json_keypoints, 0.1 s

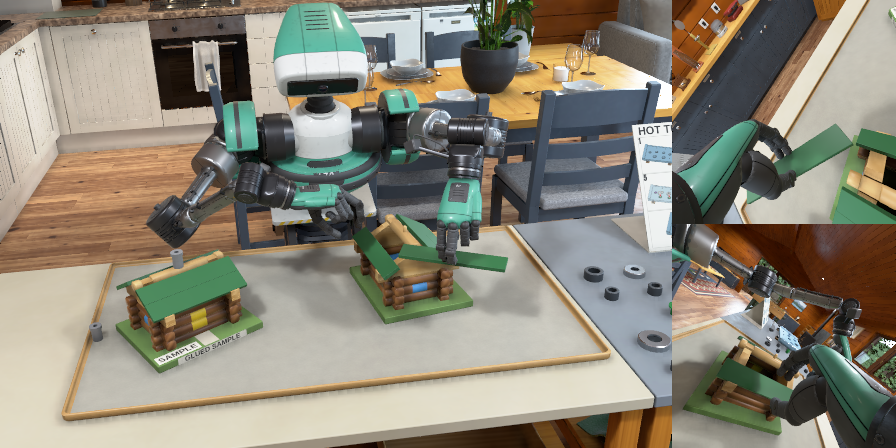R 523 -8 992, 2 49 -87, 3 87 49, 33, tips 15 24 124, 24 72 125, 7 72 125, -10 40 66, -21 39 59. L 688 166 1001, -12 8 -99, -88 45 15, 23, tips 15 -29 124, 23 -66 124, 7 -68 125, -10 -43 56, -22 -42 51. Base. Camera 1852 -193 1627, -90 11 -42, 14 99 -4
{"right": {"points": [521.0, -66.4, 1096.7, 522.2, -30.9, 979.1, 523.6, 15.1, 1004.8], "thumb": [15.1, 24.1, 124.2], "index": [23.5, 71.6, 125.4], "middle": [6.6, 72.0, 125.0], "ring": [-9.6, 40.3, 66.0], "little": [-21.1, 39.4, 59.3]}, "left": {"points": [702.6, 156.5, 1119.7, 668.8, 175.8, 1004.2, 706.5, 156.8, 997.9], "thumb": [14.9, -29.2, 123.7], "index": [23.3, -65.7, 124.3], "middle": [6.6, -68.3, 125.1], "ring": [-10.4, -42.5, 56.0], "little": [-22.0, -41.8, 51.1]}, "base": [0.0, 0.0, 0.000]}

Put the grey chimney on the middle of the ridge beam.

{"right": {"points": [517.6, -107.2, 1109.8, 523.5, -77.3, 991.0, 532.4, -32.6, 1013.6], "thumb": [15.1, 26.6, 123.6], "index": [23.5, 70.2, 124.9], "middle": [6.6, 71.6, 125.0], "ring": [-10.1, 40.4, 65.2], "little": [-21.3, 39.5, 58.8]}, "left": {"points": [681.2, 134.8, 1140.2, 649.9, 158.8, 1026.0, 672.5, 142.8, 1019.9], "thumb": [15.7, -35.3, 122.2], "index": [23.1, -63.7, 123.9], "middle": [6.3, -64.2, 123.7], "ring": [-10.1, -42.4, 56.4], "little": [-21.6, -41.6, 51.4]}, "base": [-0.1, 0.0, 0.000]}
